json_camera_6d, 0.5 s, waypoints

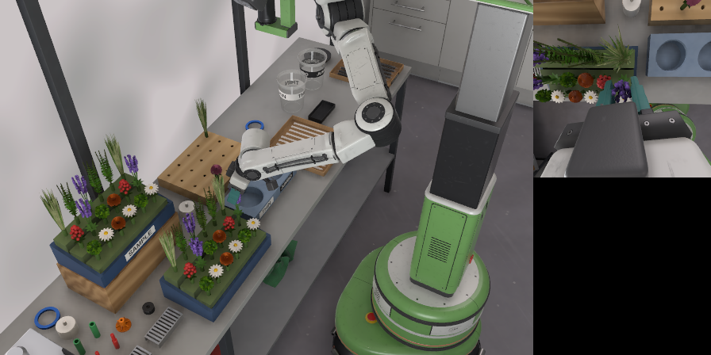R -91 50 1704, -28 60 75, 35 -67 66, 31. Base. Camera 2192, -5 -71 -70
{"arm": {"position": [-0.091, 0.050, 1.704], "rotation": [-0.894, -0.448, 0.026, 0.353, -0.667, 0.656], "gripper": 0.031}, "base": [0.000, 0.000, 0.000]}

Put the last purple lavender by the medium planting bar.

{"arm": {"position": [-0.092, 0.061, 1.712], "rotation": [-0.897, -0.442, 0.025, 0.353, -0.680, 0.642], "gripper": 0.030}, "base": [0.000, 0.000, 0.000]}
